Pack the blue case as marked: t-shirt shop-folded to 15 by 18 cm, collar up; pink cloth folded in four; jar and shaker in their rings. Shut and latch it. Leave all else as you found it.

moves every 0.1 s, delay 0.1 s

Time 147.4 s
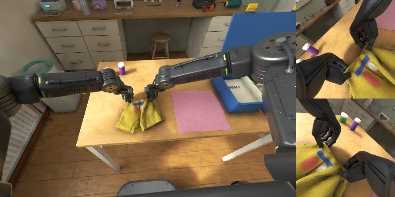C552 R503626348494597475462521590001t515535603i517550606m503547605r489542603l477543592e576542313 L476626346511597476478479405001t516465603i519450606m503451605r490457602l477456592e405557294

hold
R500499499
hold
hold
hold
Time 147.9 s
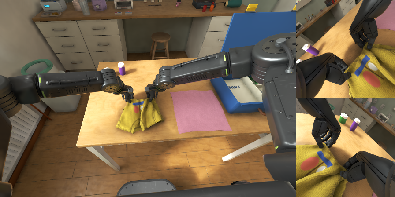C552 R502626348493597475461520590001t515535603i517550606m503547605r489542603l477543592e576542313 L476626346511597477478479405001t516465603i519450606m503451605r490457602l477456592e405557294

R500500500501500500500 L500499500501500500500
R500500500502500501500t500514494i500488495m501495497r500501500l499501500 L500499501503500500500t499488495i498511496m500505498r500498500l499498500
R500500501503500501500t498503499i500494498m501499499r500505500l500504500 L500500501504500499500t498498499i499505498m500501499r500495500l499495500
R500500501504500501500t498495501i500499499m500502500r500507500l500506500 L500500501504500499500t497506502i499500500m500498500r500492500l499493500
R500500501504500501500t497491501i500503499m500505500r500510500l500509500 L500500501504500499500t497509502i500497500m500496500r500492500l500492500
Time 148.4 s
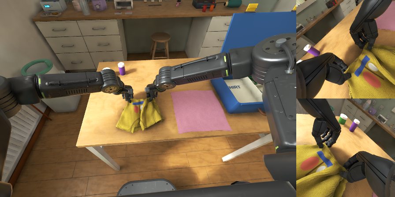C552 R502626349492597477461518590002t515534604i518550606m504549606r489545603l477546592e577543313 L476626347511597479478482404003t515466603i518450606m503451605r490454602l476452592e405557294

R500500501504500502500t497493501i500501500m500502500r500505500l500505500 L500500501504500499500i500498500m500498500r500495500l501495500
R500500501504500502500t498491500i500505500m500505500r500506500l500508500 L500500501504500499500t499509500i500495500m500495500r500494500l501494500
R500499501504500502500t500497500i500502500m500502500r500502500l500504500 L500500501504500499500t500502500i500499500m500499500r500498500l500498500
R500499501504500502500t500495500i500505500m500505500r500506500l500506500 L500500500504500499500t500504500i500496500m500495500r500495500l500495500
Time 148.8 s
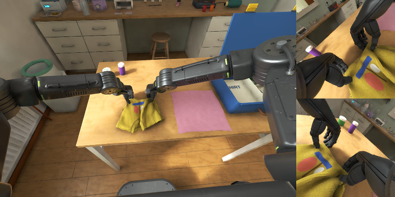C552 R502626350491598482461513591016t512525605i517553605m503553606r489553602l477555592e578544313 L476626348512598484478487403017t512476605i518446606m503446605r490446602l477445592e404558293

R500499501504500501500t501499500i500502500m500502500r500502500l500502500 L500500501504500499500t500501500i500499500m500498500r500498500l500498500
R500500501504500501500t500495500i500505500m500505500r500505500l500505500 L500500501504500499500t500505500i500495500m500495500r500495500l500495500
R500500501503500501500t500499500i500502500m500502500r500502500l500502500 L500499501504500499500t500501500i500499500m500499500r500499500l500499500
R500497501502500501500t500497500i500504500m500503500r501504500l500504500 L500496501t500503500i500496500m500497500r500497500l500497500
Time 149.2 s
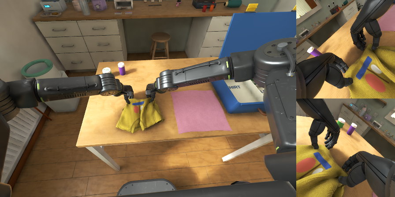C552 R502626351489598486461509592024t512521605i518557605m503557606r489558603l477560592e579545312 L476626348513598488478491403024t512479605i518443606m503442605r490442602l477440592e403559293

R500493501502500501500i500502500r501502500l500502500 L500493501t500501500i500499500m500499500r500499500l500499500
R501486501502499501500t500497500i500502500m500503500r500502500l500502500e503491498 L499486502502501500500t500503500i500497500m500497500r500497500l500497500
R502481502502498501500i500501500e504486497 L498481502502502499500t500501500i500499500m500499500r500499500l500499500
R503478501502497501500t500498500i500502500r500502500l500502500 L497478501503503499500t500503500i500498500m500498500r500498500l500497500
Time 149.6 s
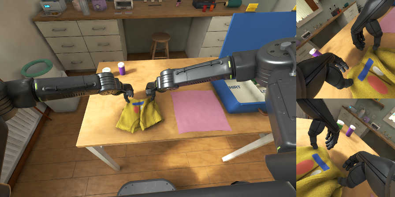C552 R502624352488599488460506592029t512519604i518560605m503560606r490561603l477562592e580544312 L476624349513599491477494403028t512481605i518440606m503440605r489440602l477438592e402558292

R503479500502497501500 L496478500502503499500l500498500
R504481498503497500500 L496480497502504500500
R506483496502496500500t500499500m500501500 L496483495502504501500i500499500m500499500r500499500
R508484492502496499500 L494485491502504501500
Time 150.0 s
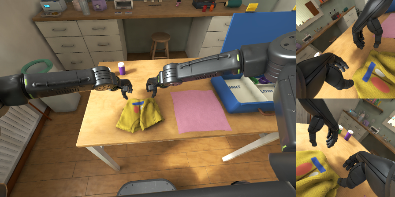C552 R503617352488599491457503590031t512517604i518562605m503561606r490562603l477564592e582540311 L475617349514599493473497404032t512483605i518439606m503439605r489438602l477436592e400555291

R510486489502495499500 L493486488502504501500
R511487485502495499500 L491487483501505501500
R513488481502495499500 L490488479501505501500l500499500
R514489478501496499500 L489489476501505502500
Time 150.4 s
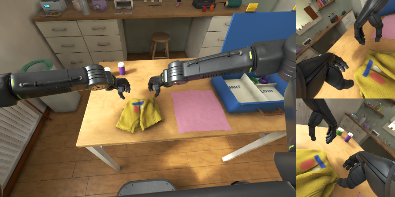C552 R507612348489599492452501588032t512517604i518562605m503562606r490562603l477564592e586536308 L472612345512599494468498405032t512483605i518438606m503438606r489438602l477436592e396553288

R516491475501496499500e519492487 L489491473502504502500e484492483
R516493472501496499500e520494486 L488493470501504501500
R516495472501496499500i500501500r500501500l499501500e520496486 L488495470501504501500t501501500i500499500r500499500
R514497476501497499500e517499488 L490496475
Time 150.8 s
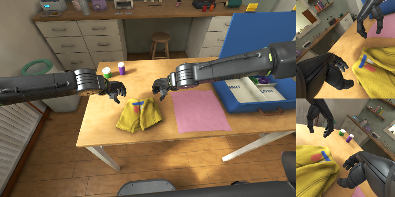C552 R512609341490599494448500585032t512517604i518562605m503562606r490562603l477564592e593534304 L468609337510599496464500407033t512483605i518438606m503438606r489438602l477435592e390551282

R510498482l500501500 L493498481500503501500
R506499490500498500500 L496500489
R503500495
L499500498500500500500
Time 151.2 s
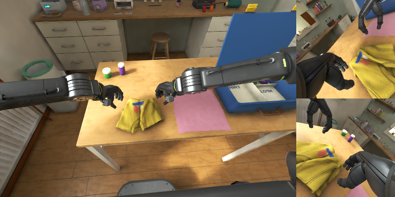C552 R515609335491599495446500584033t512517604i518563605m503562606r490563603l477565592e599534300 L466609331509599496461500408034t513484605i518437606m503438606r489437602l477435592e387550277

hold
hold
hold
R498500496501501500500 L501500496
R496501492502501501500i500499500r500499499l500499500 L502501492501499499500t500499500i500501500r500501500l500501500
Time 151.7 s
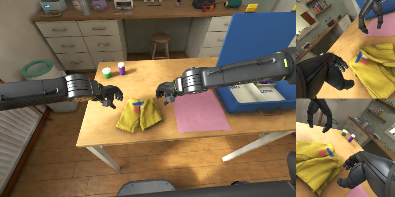C552 R515609335491599494445500584033t512517604i518563605m503562606r490563603l477565592e599534300 L466609331509599496461500408034t513484605i518437606m503438606r489437602l477435592e386550277

R493503485503501502500 L502503485503499499500
R491505479505502502500r500499500 L503506478504498499500
R489507475506502503500 L503509475505497499500
R488509474506503504500t501501500i500499500m500499500l500499500 L504511474505497498500t500499500i500501500m500501500r500501500l500501500
